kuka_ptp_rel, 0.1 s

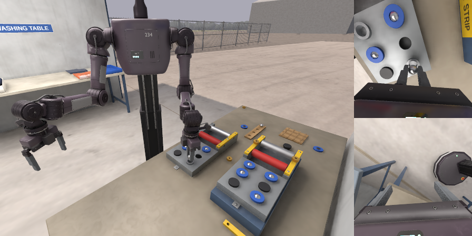R joints 14 8 17 91 13 -107 81, 490 -394 165, 0 0 -100, -93 38 0, 110. L joints 4 1 -8 91 11 -95 97, 471 191 78, 0 0 -100, 98 18 0, 23. Torso joints 915. Base. Camera 1063 45 619, -87 12 -48, 14 99 0

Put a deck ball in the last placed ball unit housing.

L: PTP_REL {A1 -0.06, A2 -0.04, A3 0.12, A4 -0.25, A5 -0.02, A6 0.30, A7 -0.10}
L: GRIP(13.0)
